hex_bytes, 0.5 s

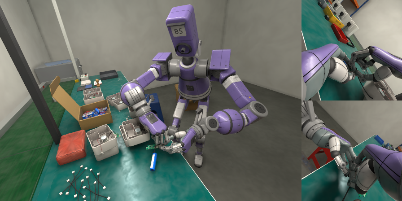R 2 425 446, 7 99 -11, 63 -13 -76, 0, tips 16 39 106, 19 54 108, 7 45 63, -10 43 56. L 12 421 454, -99 9 14, 13 -7 99, 9, tips 12 -43 123, 15 -78 126, 3 -56 124, -10 -40 66. Camera 479, -4 45 89, 100 9 0

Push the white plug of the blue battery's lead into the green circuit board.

80180079F800800800FE78008008008008008008008008008008008007BD7F3808800800800FFF800800800800800800800800800800800800
